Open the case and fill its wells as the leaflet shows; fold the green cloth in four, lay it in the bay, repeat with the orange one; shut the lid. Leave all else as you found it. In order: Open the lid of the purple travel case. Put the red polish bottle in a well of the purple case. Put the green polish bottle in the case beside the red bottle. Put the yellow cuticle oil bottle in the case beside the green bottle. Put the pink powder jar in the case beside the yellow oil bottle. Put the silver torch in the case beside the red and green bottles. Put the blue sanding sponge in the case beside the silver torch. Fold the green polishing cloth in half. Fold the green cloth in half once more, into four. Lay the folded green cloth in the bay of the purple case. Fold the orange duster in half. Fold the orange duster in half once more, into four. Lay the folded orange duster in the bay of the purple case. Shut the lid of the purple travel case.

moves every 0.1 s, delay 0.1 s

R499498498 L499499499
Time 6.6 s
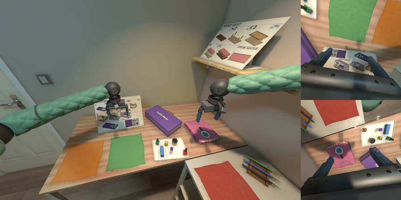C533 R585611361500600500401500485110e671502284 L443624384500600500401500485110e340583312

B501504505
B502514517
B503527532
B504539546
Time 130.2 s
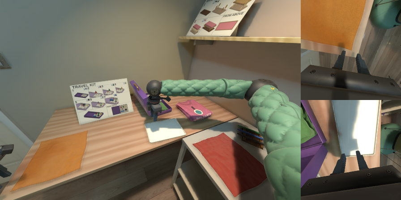C533 R503615368500600500538500408032e630557354 L358620288499600500532500405033e313550172

R457497466
R455496471
R455500473
R453498473
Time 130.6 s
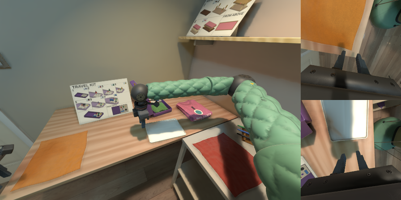C533 R487614356501600501537500407032e612554363 L358620288499600500532500405033e313549172

R454498474500501501500
R453498473
R454497473
R455497473e444500510
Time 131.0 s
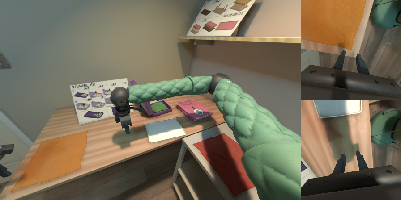C533 R467614345500600501536500407032e590555371 L359620288499600500532500405033e313549172

R454498473500501500500e443498508
R454498473e441501505
R454499473e441503502
R455499471e443502500
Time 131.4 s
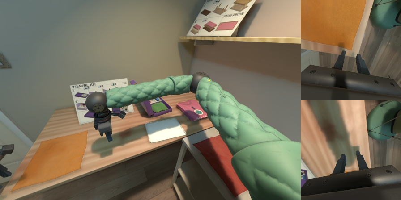C533 R447614334501600501536500407032e566554374 L359620288499600500532500405033e313549172

R456501470500501501500e443504497
R456500469e444503494 Le498502504
R458503469e445504492
R459503469500501501500
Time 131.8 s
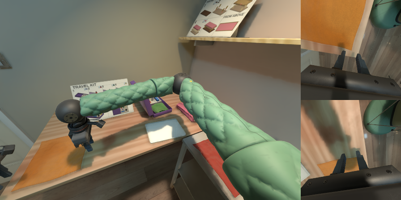C533 R428615321501600500535500406032e542555373 L359621288499600500532500405033e313550172

R466506472
R475508477500502500500
R484510484
R491508489500501501500
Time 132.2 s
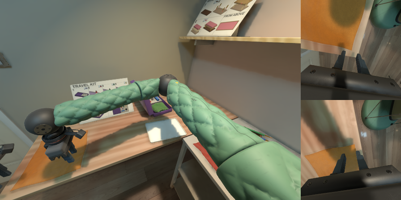C533 R413617310501600500533500406032e524556369 L359619289499600500532500405033e314550172

R497504495500501501500
hold
R501499499
hold
hold
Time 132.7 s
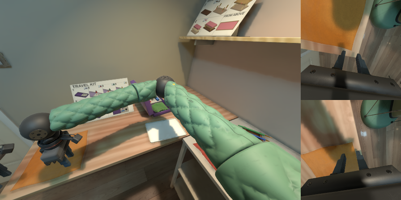C533 R410619307500600500532500405032e520558368 L359619288499600500532500405033e314550172

hold
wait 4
R503507501 L502506501
R504516501500499500500 L503515503
R504523502 L504523504500499499500
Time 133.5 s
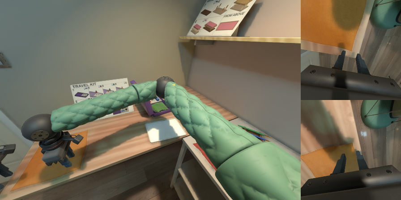C533 R410622308500600500532500405032e520558369 L360622289500600500532500405033e313550173

R504526502 L503527504
R504525501 L503525502
R502518500 L502518501
R502514499e496508498 L501514500
